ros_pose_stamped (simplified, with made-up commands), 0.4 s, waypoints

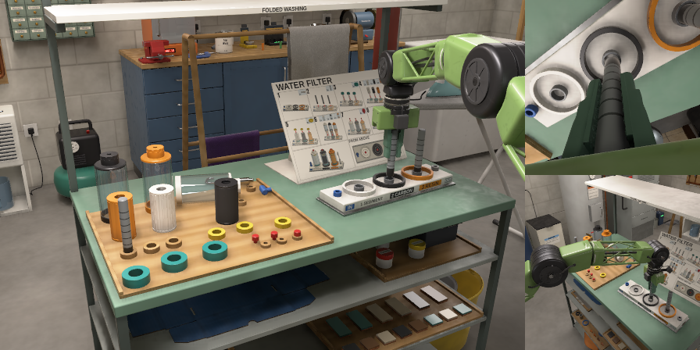R 1069 -359 101, 0 0 -100, -29 -96 0, 19. Base. Camera 59 569 592, 82 -43 -38, -47 -88 0
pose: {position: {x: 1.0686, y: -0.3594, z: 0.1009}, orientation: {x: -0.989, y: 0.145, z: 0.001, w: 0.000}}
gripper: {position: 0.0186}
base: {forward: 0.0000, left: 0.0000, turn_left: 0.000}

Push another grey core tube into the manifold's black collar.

pose: {position: {x: 1.0691, y: -0.3588, z: 0.0907}, orientation: {x: -0.989, y: 0.145, z: 0.001, w: 0.000}}
gripper: {position: 0.0005}
